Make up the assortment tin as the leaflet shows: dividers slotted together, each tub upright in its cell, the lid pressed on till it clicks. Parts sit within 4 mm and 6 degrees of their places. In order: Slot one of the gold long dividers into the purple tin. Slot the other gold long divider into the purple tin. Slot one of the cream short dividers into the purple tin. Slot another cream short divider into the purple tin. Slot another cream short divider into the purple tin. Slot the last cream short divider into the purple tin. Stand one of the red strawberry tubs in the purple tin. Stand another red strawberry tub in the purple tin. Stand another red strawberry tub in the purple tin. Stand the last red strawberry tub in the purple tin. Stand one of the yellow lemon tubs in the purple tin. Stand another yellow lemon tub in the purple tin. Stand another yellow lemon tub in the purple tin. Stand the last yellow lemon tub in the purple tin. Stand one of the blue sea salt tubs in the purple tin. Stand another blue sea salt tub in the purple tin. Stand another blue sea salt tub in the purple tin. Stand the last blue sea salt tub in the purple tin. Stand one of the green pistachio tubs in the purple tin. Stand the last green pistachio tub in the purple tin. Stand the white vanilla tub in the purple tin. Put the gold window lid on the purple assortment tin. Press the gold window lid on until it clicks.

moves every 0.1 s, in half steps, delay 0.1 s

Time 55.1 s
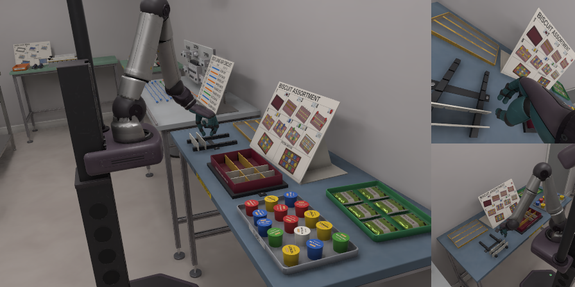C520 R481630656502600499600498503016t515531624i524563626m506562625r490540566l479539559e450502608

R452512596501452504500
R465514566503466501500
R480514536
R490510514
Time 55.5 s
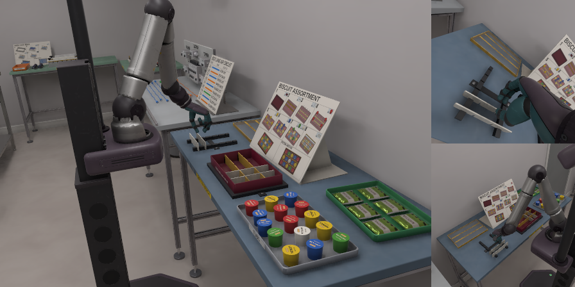C520 R473632672500600499596500530016t515531624i524563626m507562625r490540566l479539559e453505615

R497506503
hold
hold
hold
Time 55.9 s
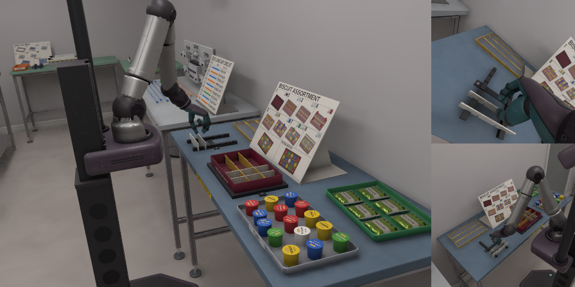C520 R473633672500600500595500530016t515531624i524563626m507562625r490540566l479539559e453506616

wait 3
R499498496
hold
hold
R499508496
R499518496500498500500
R499532496
R499538496
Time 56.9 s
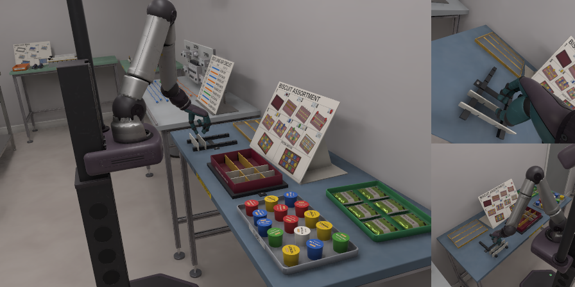C520 R473635672500600500595500531016t515531624i524563626m507562625r490540566l479539559e455507617

R499536496
R499528496
R499516498
R499508498
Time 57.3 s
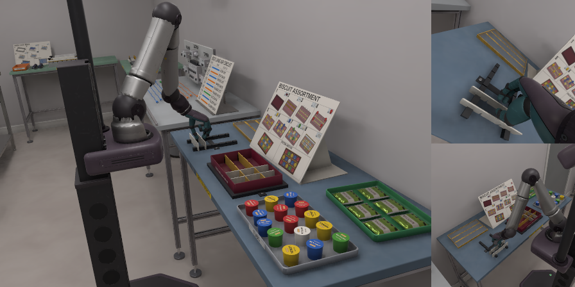C520 R473640672500600500595500531016t515531624i524563626m507562625r490540566l479539559e457510621

hold
hold
hold
Rt500504500i500494500m500495500
hold
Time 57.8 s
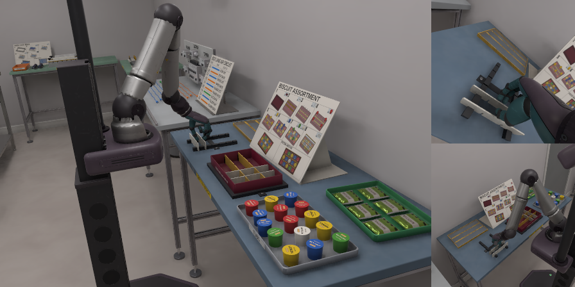C520 R473641672500600500595500531016t515531624i524562626m507562625r490540566l479539559e458511622

Rt500504500i500494500m500495500
Rt500504500i500494500m500495500
Rt500504500i500494500m500495500
Rt500504500i500495499m500494500
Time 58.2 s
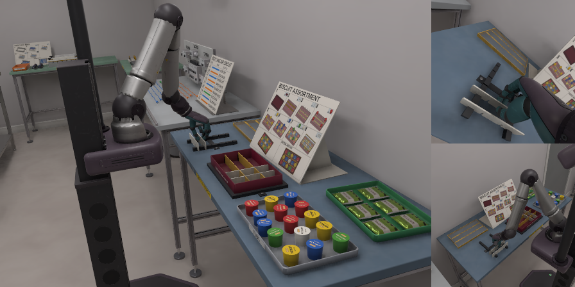C520 R473641672500600500595500531004t515536624i524555626m507555626r490540566l479539559e458511622

R499496496t500504500
R499484496t501503499i499497499m499498499
R499464496t501510496i498494498m499496497r500500498l500500498
R499434496500502500500t502516494i497491497m499493496r500500497
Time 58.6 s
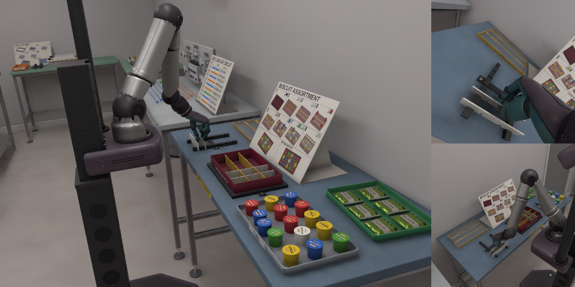C520 R473640672500600500595500531000t515537625i524552626m506552626r490540566l479539559e457509620

R503412489501506502500t502516494m499493496l501500497
R518414458501522502500t502516494i498491496m499493496r500500497
R537432422500540500500m499492496r500500497l501501498
R551458392500556500500l500500498
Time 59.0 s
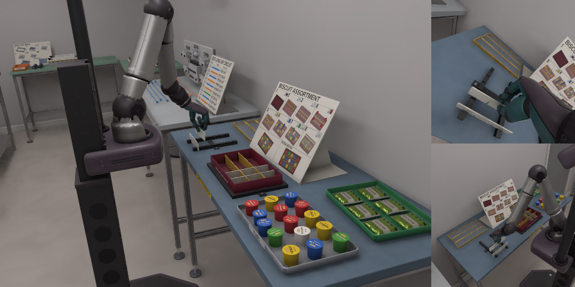C520 R475628669500600500597500525000t515539624i524551625m506552625r490540562l479539556e448501608

R557478380500564500500r500500497l500500498
R559490375500568500500
R561496374498570501500i497492497r500501497l500501498
R561498374498570501500
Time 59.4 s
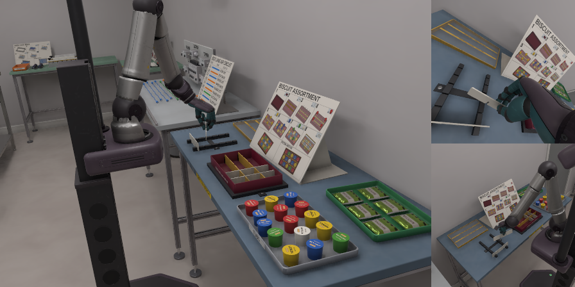C520 R484624651500600501600500491000t515539624i524551625m506552625r490540559l479540554e444499601

R563500372498570501500
R563500372500568500500r500501498l500501498
R563498372500568500500
R561498374500568500500
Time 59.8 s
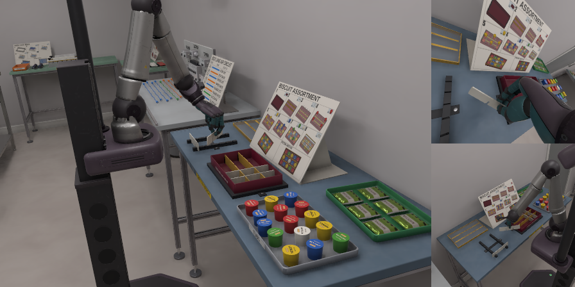C520 R493624633499600500591501459000t514539624i523551626m506552625r490541557l479541552e445498599

R561498374500568500500t502516494r499502499
R561500374498568501500
R561500372497570499500
R559504373497568499500
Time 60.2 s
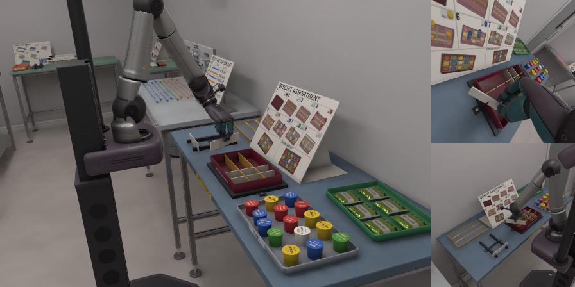C520 R504624611499600501566501425000t514539624i523551626m506552625r490543556l478541551e449499595

R557508380499566498500
R547514402500552500500
R534518430500538500500
R518518458
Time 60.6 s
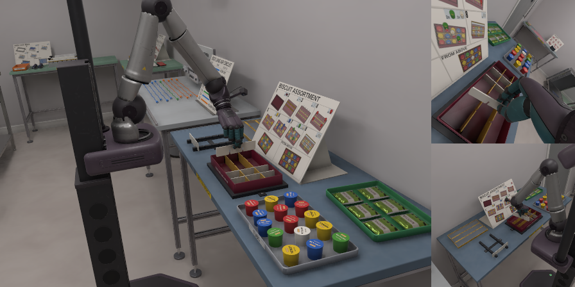C520 R513625594500600501538501407000t514539624i523551626m506552625r490543556l478541551e456502593

R506514481
hold
R499504498
hold
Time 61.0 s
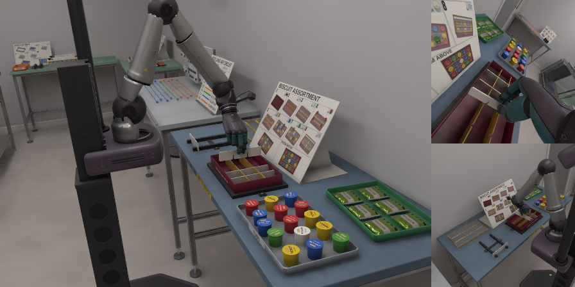C520 R515628590500600500532501405000t514539624i523551626m506552625r490543556l478541551e459503593

hold
hold
R497500499500502500500
Rt501516494
R497502497496502495500
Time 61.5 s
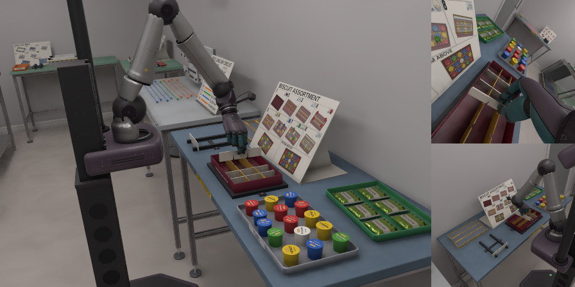C520 R515628590500600500532500405000t514539624i523551626m506552625r490543556l478541551e459503593

R497508497490506489500
R496516495487506485500
R497526497
R497530497
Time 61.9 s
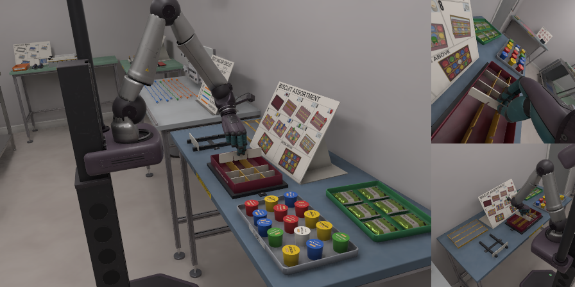C520 R515630590505600495529494404000t514539624i523551625m506552625r490543556l478541551e462505596

R497534497
R499536498
R499538498
R499538498
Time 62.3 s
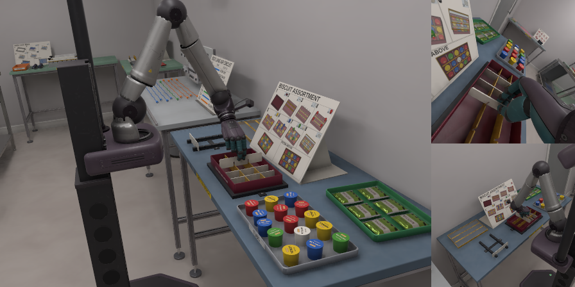C520 R515635589506600494528492404000t514539624i523551625m506552625r490543556l478541551e467508599

R499532498
R497526499
R499518498
hold
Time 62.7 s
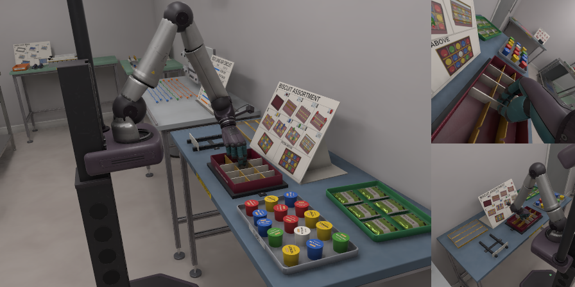C520 R515640589506600494528492404000t514539624i523551625m506552625r490543556l478541551e470511600

R499504498
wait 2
Rt500508497i499496498m500496498
Rt500499500i500499500m500499500
Rt500498500i500502500m500502500
Rt500496500i500504500m500504500
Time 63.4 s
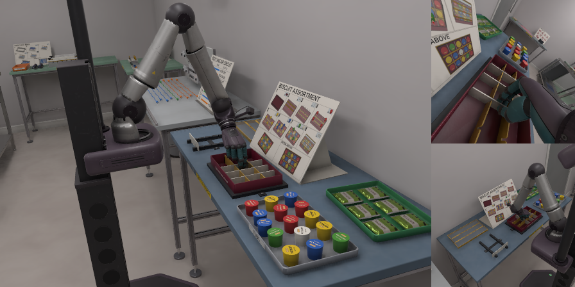C520 R515641589506600494528492404000t514537624i523552626m506552625r490543556l478541551e471511600

Rt500493500i500510500m500510500r500499502l500499501
Rt501492500i500511500m500509500r501497503l501497503
Rt501497500i500507500r500498506l501498505
Rr500499504
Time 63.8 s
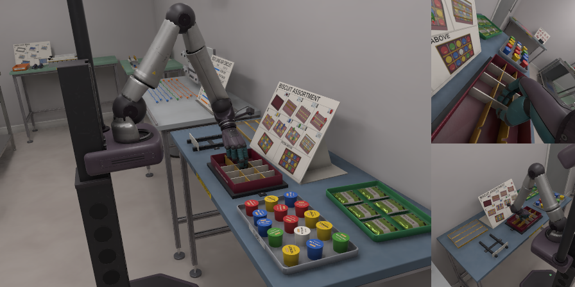C520 R515641589506600494528493404016t514530624i523561625m506561625r490541558l479539553e471511600

R497492499m501501500
R497478499r500500502l500501503
R492456509500496500500r500500502
R482436527500484500500r500500502l500500503
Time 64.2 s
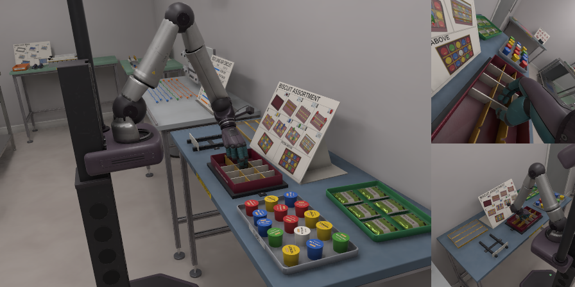C520 R514639590506600494529492404016t515531624i523562625m507563625r490540563l479540558e469509600

R464436556499468503500r500500502
R444450586499450504500r500500502
R431470609499436504500r500500502
R423486623499428504500
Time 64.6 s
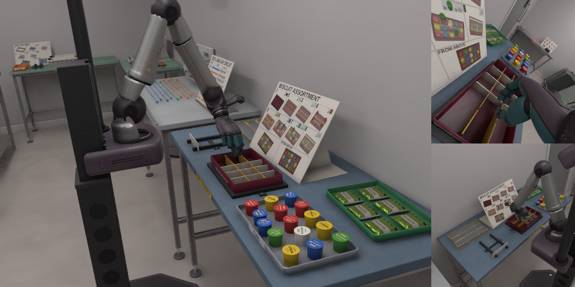C520 R507630601506600495549493413016t515531624i523562625m507563625r490540565l478539559e457503599

R420494626499426504500
R418498628501424504500
R417500629502424506500
R417500629502424506500
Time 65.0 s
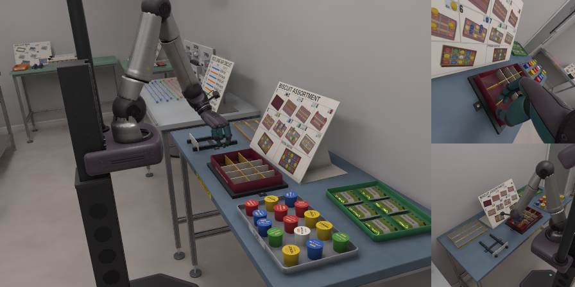C520 R495629622505600497580494441016t515531624i523562625m507563625r490540566l478539559e450501603

R417500629502424506500
R418500628502424506500
R418500628502424506500
R418500628500424506500e487504532
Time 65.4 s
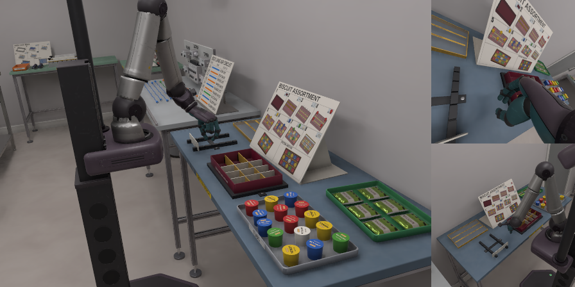C520 R482630643503600499598497478016t515531624i523562625m507563625r490540566l478539559e448501606

R418502628501426504500
R422504625501428504500
R431508609501438504500
R449512580501452504500
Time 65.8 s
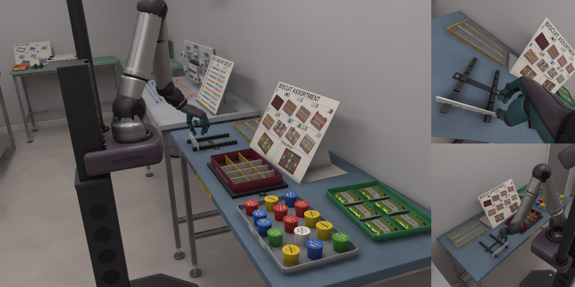C520 R470630663501600499598499517016t515531624i523562625m507563625r490540566l479539559e447502612

R466512549501470502500
R482512523501484502500
R492508509
hold
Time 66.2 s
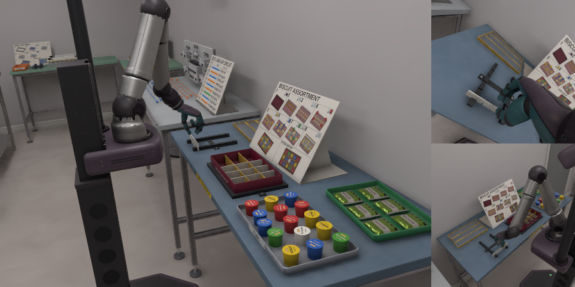C520 R465632669500600499595500531016t515531624i523562625m507563625r490540566l479539559e449504616

R499502498
hold
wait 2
R499508498502500499500
R499518498
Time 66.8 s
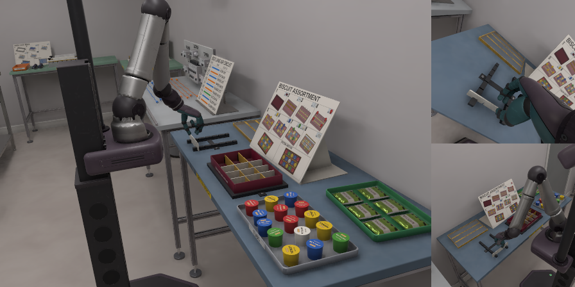C520 R465633669500600500595500531016t515531624i523562625m507563625r490540566l478539559e449504616

R499532498
R500540500
R499538498
R499528498
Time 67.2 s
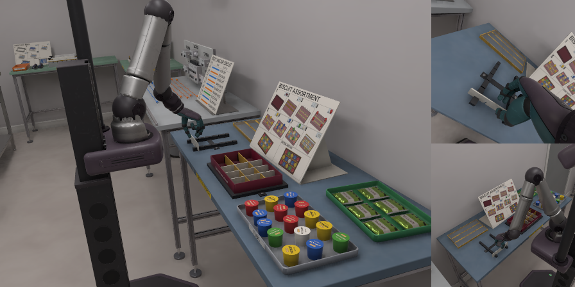C520 R465638670500600500595500531016t515531624i523562625m507563625r490540566l479539559e453508622

R499516498
hold
hold
hold
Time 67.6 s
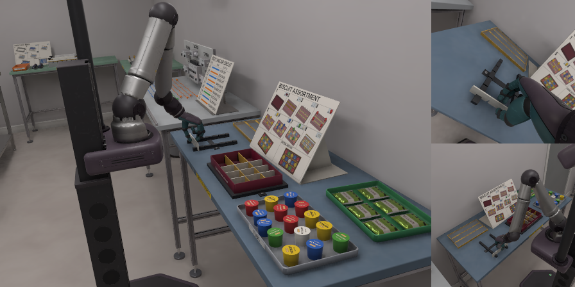C520 R465641670500600500595500531016t515531624i523562625m507563625r490540566l479539559e454509624

hold
Rt500503500i500495500m500495500
hold
Rt500503501i500495500m500495500
Rt500503501i500494500m500495500
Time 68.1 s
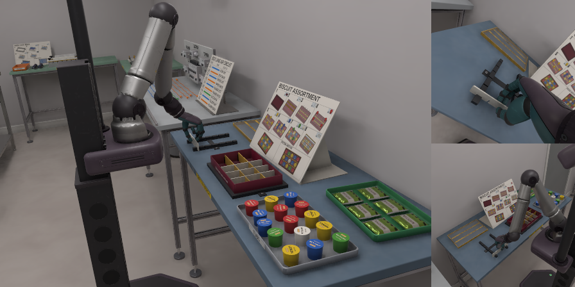C520 R465641670500600500595500531010t515533624i523558626m507558625r490540566l479539559e454509624

Rt500504500i500495500m500495500
Rt500506500i500494500m500495500
Rt500506500m500495500
Rt500502500m500499500
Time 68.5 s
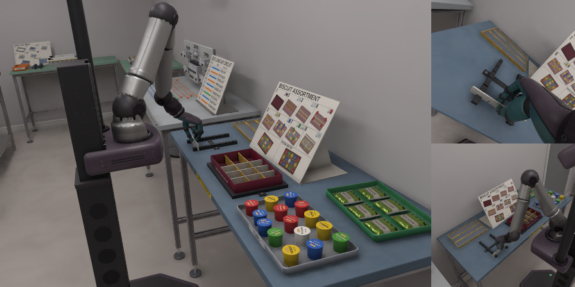C520 R465641670500600500595500531000t515538625i524553626m507553626r490540566l479539559e454509624

Rt501507497i499496498m499497498r500500499
Rt502513494i498493496m499494496r500500497l500500497
Rt502518493i498491496m499492496l501500497
Rr500500497
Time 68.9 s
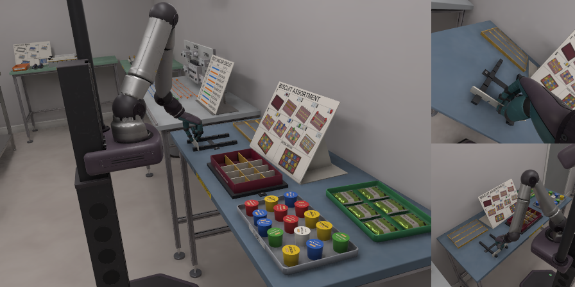C520 R465641670500600500595500531000t515539624i524552625m506552625r490540563l479539557e454510624

R497490497t502516494r500500497l501501498
R497476497l501501498
R499450496r500500497l500500498
R502420493500502500500i497491496r500500497l500500498
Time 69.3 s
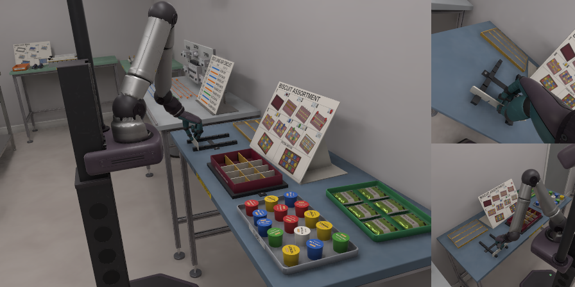C520 R465638670500600500595500531000t515539624i524552626m506552625r490540560l479540555e452507621

R513410477500514500500
R532420449500532500500m499492496r500501497l500501498
R548446423500550500500
R561470406500562500500
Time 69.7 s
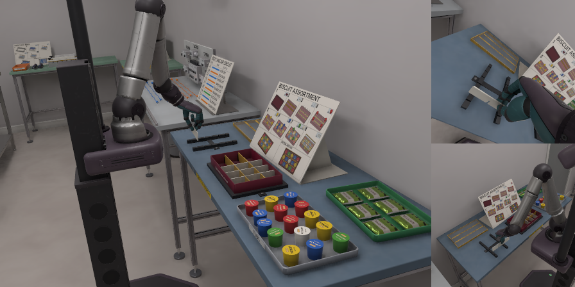C520 R469626664500600500598500518000t515539624i523551625m506552625r490541557l479541552e444500608

R566486400500566500500r500501499l500501499
R567494398500568500500
R567498398500568500500
R567498398500570500500r499501499
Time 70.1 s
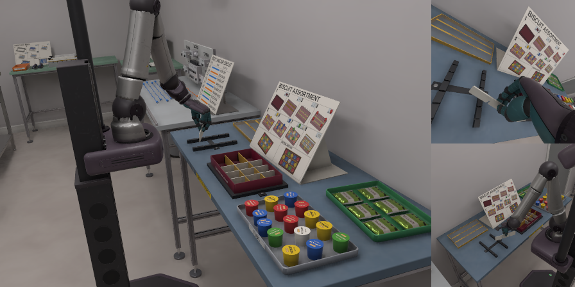C520 R480624648500600501598500481000t515539624i523551625m506552625r490542556l478542551e442498603

R567498398500570500500
R567498398500568500500
R566498396500568500500
R566498396498568501500
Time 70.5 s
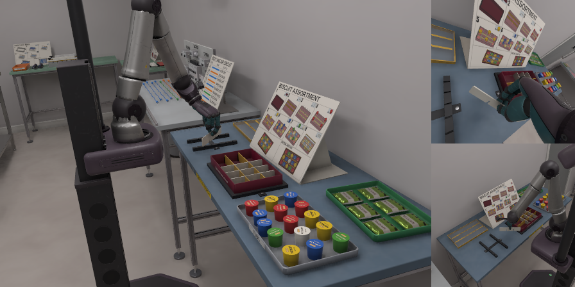C520 R489624634500600501587500450000t515539624i523551625m506552625r490542556l478542551e444498601

R566500396498568501500
R566500396498568501500
R567504398500568500500
R567506398500568500500
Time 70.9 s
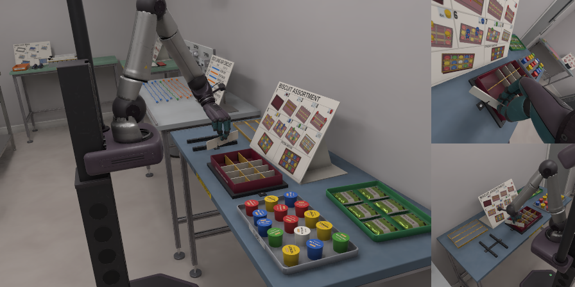C520 R500624618500600500562500422000t515539624i523551625m506552625r490542556l478542551e448499600

R558512409500560500500
R544516429500546500500
R527518453500530500500
R513514475
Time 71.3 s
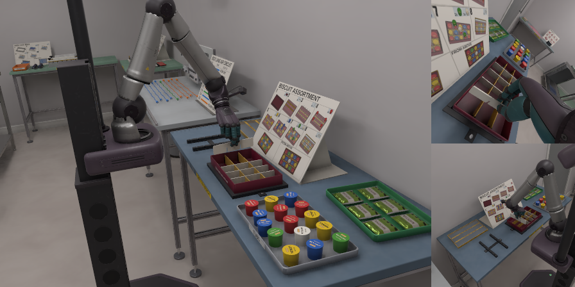C520 R510626604500600501533501406000t515539624i523551625m506552625r490542556l478542551e457503598

R505510490
hold
R499502498
hold
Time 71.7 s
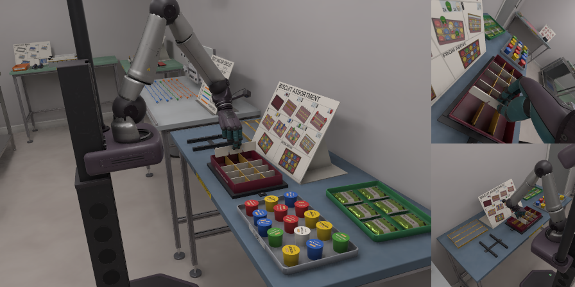C520 R511628603500600501531501405000t515539624i523551625m506552625r490542556l478542551e459504599

hold
R499508498493502498500
R499516498487504500500
R499524498487504500500
R499530496
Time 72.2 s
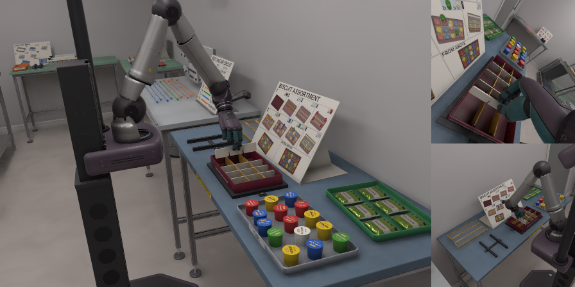C520 R511630603500600496529496405000t515539624i523551625m506552625r490542556l478542551e462506601

R497532497
R497534497
R497538499
R499538498
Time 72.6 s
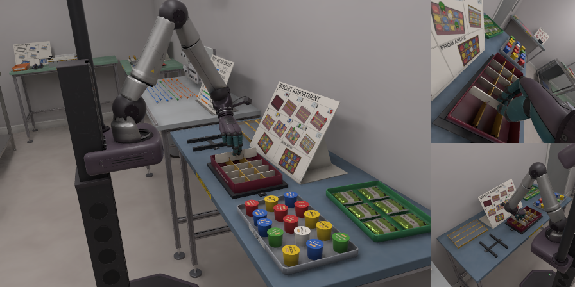C520 R511635603500600494529495404000t515539624i523551625m506552625r490542556l478542551e466509603

R499536498
R499530498t501515494m499492495r500501500
R499522498
R499514498
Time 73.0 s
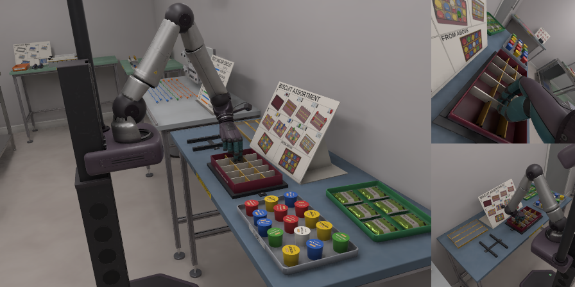C520 R511641603500600494529495404000t514539624i523551625m505552625r490543556l478542551e470512606

hold
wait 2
Rt501508497i499496498m500496498
Rt500500501i500500501m500499500
R497502499t500498500i500502500m500502500
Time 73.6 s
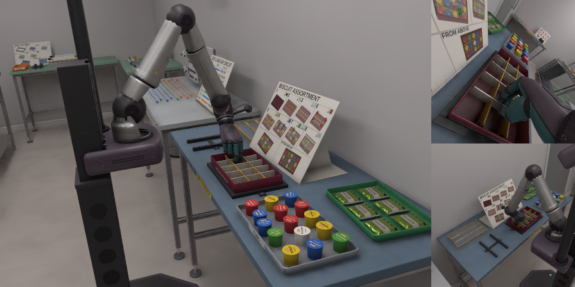C520 R511641603500600494529495404000t514538624i523552625m505552625r490543556l478542551e471512606

Rt500496500i500504500m500504500
Rt501493499i500511500m500509500r500499502l500499501
Rt501492500m500509501r500500504l500500503
Rt501497500i500508499m501506500r500499505l500499504
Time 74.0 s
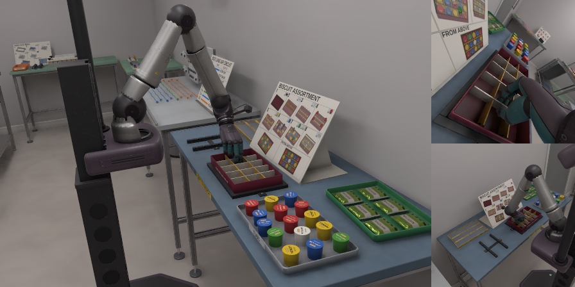C520 R511642603500600494529495404014t515531624i523561626m505560625r490542558l478541552e471512606

Ri500502499m501502500r500497505
R499492498r500497504l501498505
R499482498r500498503l501498503
R499466498r500500502l501499503
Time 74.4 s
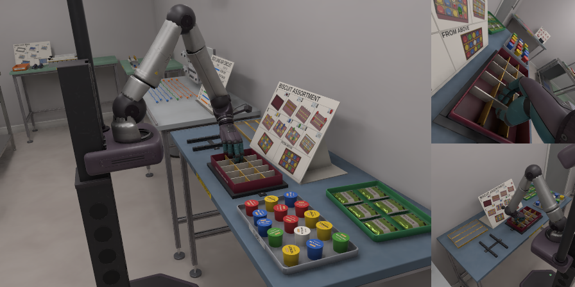C520 R511641603500600494529495404016t515531624i523563625m506562625r490539564l478539558e470512606

R499446498r500500502
R497438499
R497444497r500501501l500500501
R497460499
